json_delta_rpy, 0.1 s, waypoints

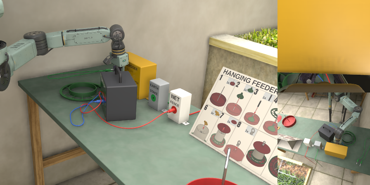R 864 -24 849, 14 -2 -99, -19 -98 -1, 13. Base. Camera -262 -1076 1465, 70 58 -40, 65 -75 5

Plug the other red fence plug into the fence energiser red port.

{"arm": {"position": {"x": 7.9, "y": -1.4, "z": 0.0}, "rotation": {"roll": -0.6, "pitch": -0.8, "yaw": -0.1}, "grip": 0.00}, "base": {"forward": 0.2, "left": 0.0, "turn_left": 0.0}}
